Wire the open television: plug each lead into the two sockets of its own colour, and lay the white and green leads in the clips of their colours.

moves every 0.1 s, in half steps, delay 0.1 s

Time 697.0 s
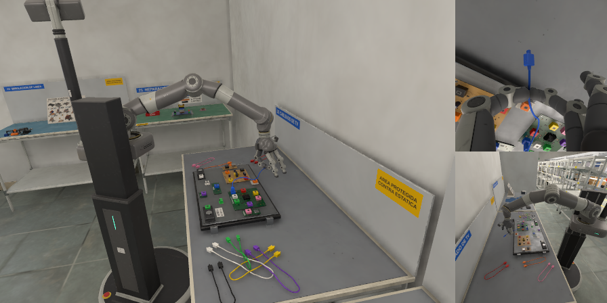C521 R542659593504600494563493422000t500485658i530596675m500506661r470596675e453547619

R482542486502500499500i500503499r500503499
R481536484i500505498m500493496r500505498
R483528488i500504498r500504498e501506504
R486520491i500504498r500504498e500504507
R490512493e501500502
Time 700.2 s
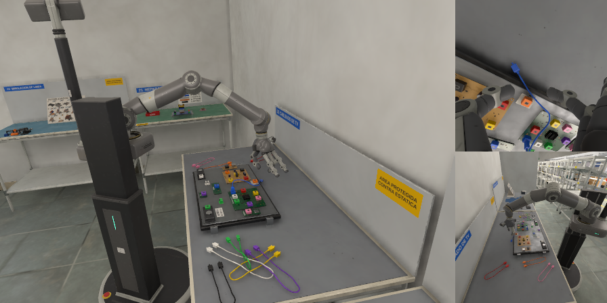C521 R540657591505600495563493422056t500459664i530625657m500538665r470620661e452544620

R526480521r500503497
R514488512
R505496504r500503497
Rr500503497
Rr500503497
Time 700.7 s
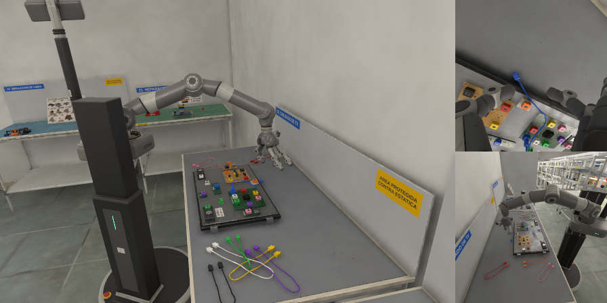C521 R546652596504600495563493422055t500459664i530625657m500538665r470617663e453547620

hold
R493502490498492501500t500508494m500492495r500509492
R481506472494474505500t500512494m500488495r500509492
R469508453490454507500m500489496
R461512442489442508500t500507498m500492498
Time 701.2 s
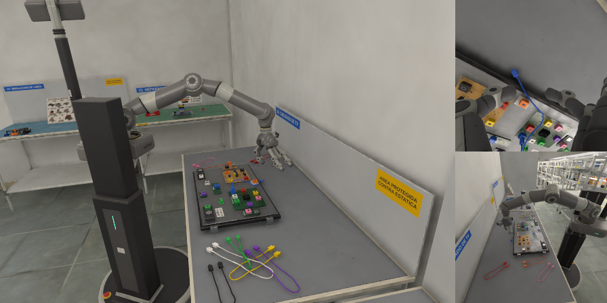C521 R544653593503600493570493429044t500465660i530625657m500532662r470619662e453546619

R458514439487438510500m500495499
R458518439486438508500t500502500
R463520445486446505500t500504501m500499500
R470524460490460503500t500505500i500498502m500498499r500504496
R481524474493474500500t500502500i500499500m500499500r500505495
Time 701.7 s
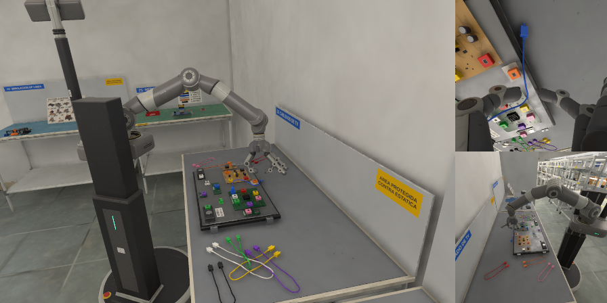C521 R533657576503598483597493478028t500472658i530625657m500524660r470620661e451538615

R490522487496488501500i500499501m500497499r500505496
R498514497i500500499m500500501r500506495
R500506500500500500500i500504496r500503497
Ri500504496r500504496
Ri500503497r500502498
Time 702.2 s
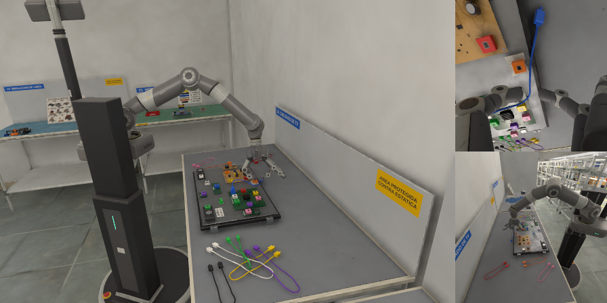C521 R530662573505598480599493491025t500475658i530621660m500523660r470623659e451538614

Ri500503497
R500506500
R499522498500498500500i500503497
R499532498
R500530500i500503497
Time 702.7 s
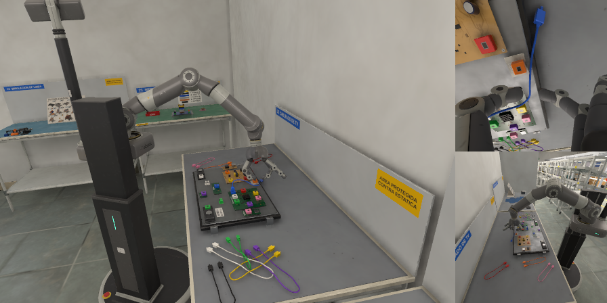C521 R530664573505598480599493491025t500474658i530620661m500523660r470625657e451539614

R501522502i500503497
R501516502i500503497
R500510500i500503497
Ri500507494
hold
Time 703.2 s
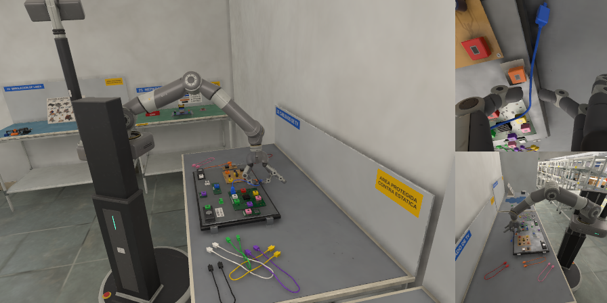C521 R531670573505598480599493491025t500474658i530617663m500523660r470625657e453543613

Ri500507494
hold
Rt500505500m500494499
hold
hold
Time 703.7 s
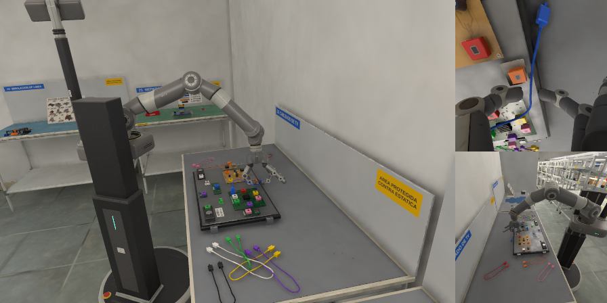C521 R530670573505598480599493491024t500475658i530625657m500522660r470625657e453543613

Rt500504500m500495500
Rm500496500
Rt500503500m500496500
Rt500504500m500495500
Rt500504500
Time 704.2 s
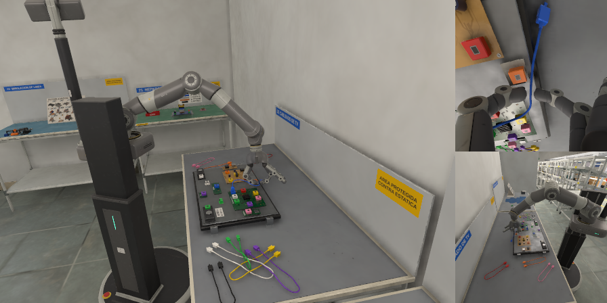C521 R530670573505598480599493491011t500481658i530625657m500514660r470625657e453543613

Rt500504500m500496501
Rt500504500m500495500
Rt500504500m500495500
Rt500505500m500495500
Rt500505499m500494499
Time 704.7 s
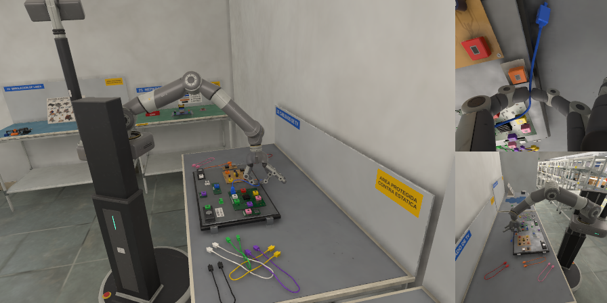C521 R530670573505598480599493491000t500485659i530625657m500509661r470625657e453543613

Rt500506499m500494499
Rt500503498i500499500m500495497r500499501
Rt500506496i500496503m500491494r500494505
Rt500508494i500492506m500487492r500493506
Rt500508495i500492506r500493506
Ri500492506r500492506
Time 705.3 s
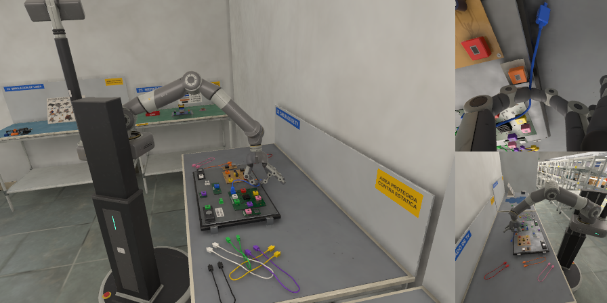C521 R530670573505598480599493491000t500488658i530619661m500506660r470620661e453543613

Ri500492506m500489494r500492506
Ri500492505r500492506
Ri500492505r500492505
Ri500492505r500492505
R500496500500502500500i500492505r500493504
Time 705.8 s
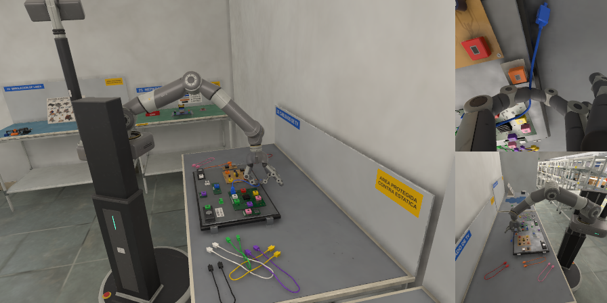C521 R530670573505598480599493491000t500488658i530608669m500506661r470608670e453543613

R502486499502508499500i500492504r500492504
R504480495506520498500i500491504
R506482488510536497500i500493503r500494503
R510488483513550498500r500494503
R513492480516562495500
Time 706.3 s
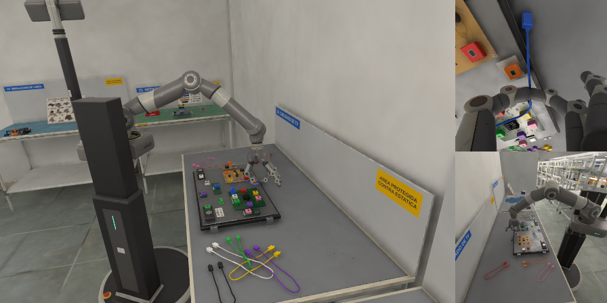C521 R531667571503599485595492470000t500488658i530596675m500506661r470599675e453542612

R516496481516568491500i500499501
R517502480513572490500
R522504483510572493500
R528508484504572495500
R529510485500570497500
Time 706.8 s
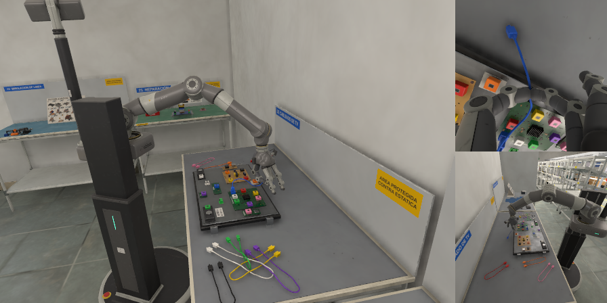C521 R537666566503600494555493417000t500488658i530595676m500506661r470595676e456549607

R526512488500564500500
R523510487500552500500
R516506491499536498500
R509502496499520498500
hold
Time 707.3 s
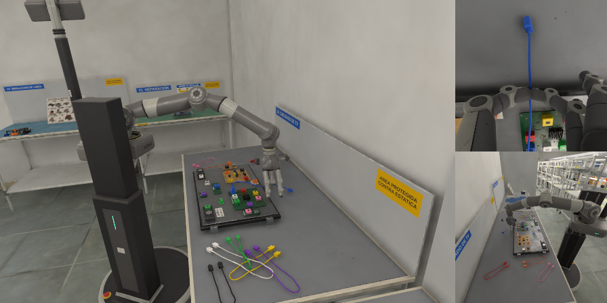C521 R543669563500600493509493401000t500488658i530595676m500506661r470595676e459562605

hold
hold
hold
Rt500507496
R500500500500502500500t500501498i500506497m500496497r500505497
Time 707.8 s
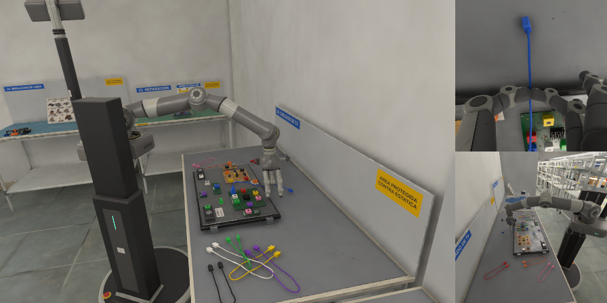C521 R543669563500600493508493401000t500488658i530595676m500506661r470595676e459562605

Rt500487503i500517491m500514503r500517491
Rt500476504i500522487m500529504r500521488
Rt500473504i500520487m500531504r500520487
Rt500480503i500515488r500513490
Rt500489501i500510492m500510501r500510491
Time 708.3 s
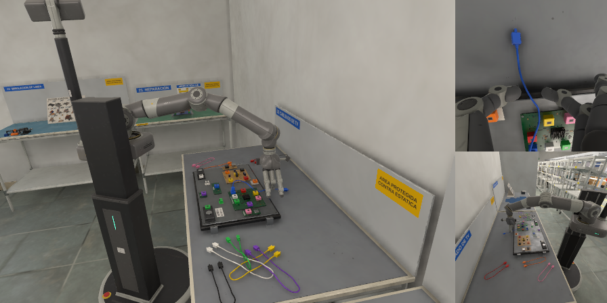C521 R543669563500600493507493400043t500467662i530617663m500532665r470616664e459562605

Rt500496501r500507494
hold
Rt500500499
Rt500500499
Rt500500499
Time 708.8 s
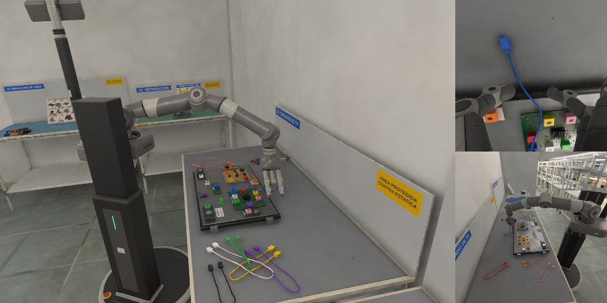C521 R543669563500600493507493400055t500460663i530625657m500538665r470625657e459562605

hold
hold
R500486500
R500470500
R500456500
R498450501
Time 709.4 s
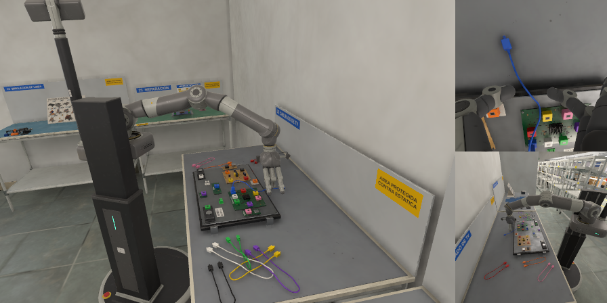C521 R543665563501600493507493400055t500460663i530625657m500538665r470625657e459560605

R500444500
R500440500
R500450500
R498466501
R500482500
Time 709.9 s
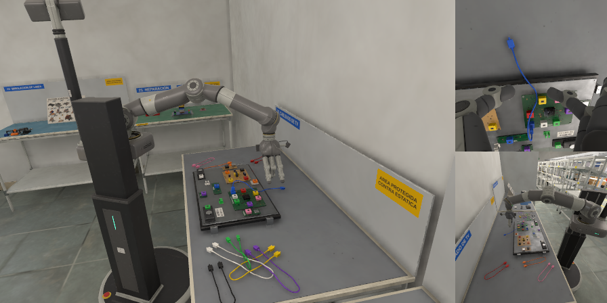C521 R543650563501600493507493400055t500460663i530625657m500538665r470625657e457552606

hold
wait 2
R498500501
R500500503
R501500504 B500500498
R501500504500498500500 B500500497
